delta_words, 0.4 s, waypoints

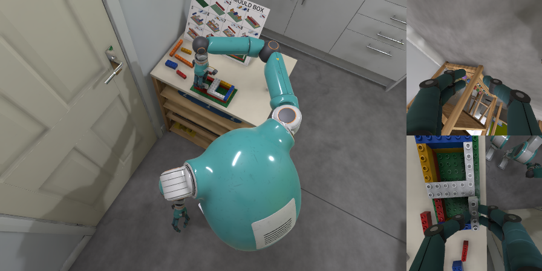R 15 989 725, 5 100 -9, -50 -5 -87, 9, tips 0 -13 144, 12 13 146, -12 13 146. L -106 1594 73, 5 66 -75, 79 43 44, 30, tips 0 24 146, 12 -23 147, -12 -23 147. Base. Camera 1828, 2 91 40, 100 -2 0

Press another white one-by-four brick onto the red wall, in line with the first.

R right 1 down 2 away 3 cw 2 tipright 1 close 9t500522488i500481491m500482492 L right 0 close 1t500500499i500500500m500500500
